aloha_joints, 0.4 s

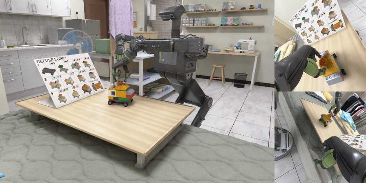R joints 81 120 -68 133 126 -68 -39, 238 -360 280, -1 0 -100, 64 77 0, 27, tips 15 18 124, 15 76 125, 7 43 74, -10 40 66, -21 39 60. L joints 101 28 -97 87 98 -53 3, 543 22 259, -2 1 -100, -57 82 2, 28, tips 15 -17 124, 15 -76 125, 7 -44 73, -10 -41 62, -22 -40 56. Torso joints 304. Base. Camera 1209 923 529, -63 -72 -29, -75 66 0
[1.760, 0.497, -1.686, 1.512, 1.715, -0.926, 0.052, 0.29, 0.015, -0.017, 0.124, 0.015, -0.076, 0.125, 0.007, -0.044, 0.073, -0.010, -0.041, 0.062, -0.022, -0.040, 0.056, 1.412, 2.101, -1.182, 2.326, 2.193, -1.183, -0.680, 0.28, 0.015, 0.018, 0.124, 0.015, 0.076, 0.125, 0.007, 0.043, 0.074, -0.010, 0.040, 0.066, -0.021, 0.039, 0.060, 0.304, 0.000, 0.000, 0.000]

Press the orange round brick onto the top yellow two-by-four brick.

[1.873, 0.695, -1.678, 1.739, 1.758, -0.990, 0.106, 0.59, 0.015, 0.001, 0.124, 0.015, -0.096, 0.125, 0.007, -0.044, 0.074, -0.010, -0.042, 0.065, -0.021, -0.039, 0.059, 1.412, 2.101, -1.179, 2.327, 2.193, -1.184, -0.678, 0.28, 0.014, 0.017, 0.124, 0.015, 0.077, 0.125, 0.007, 0.043, 0.074, -0.010, 0.041, 0.065, -0.021, 0.039, 0.060, 0.304, 0.000, 0.000, 0.000]
